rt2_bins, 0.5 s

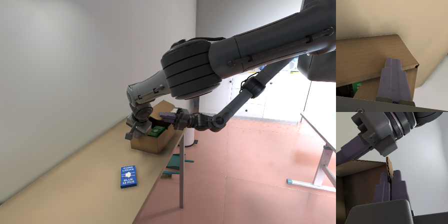R 580 76 172, 70 65 29, -36 -2 93, 6. L 666 149 94, 44 -38 -82, 89 7 45, 0. Base. Camera 203 738 478, 43 -83 -35, -89 -45 -2

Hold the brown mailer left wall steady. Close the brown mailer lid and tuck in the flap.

0 129 128 128 128 127 128 63 128 128 128 128 128 128 255 128 128 128
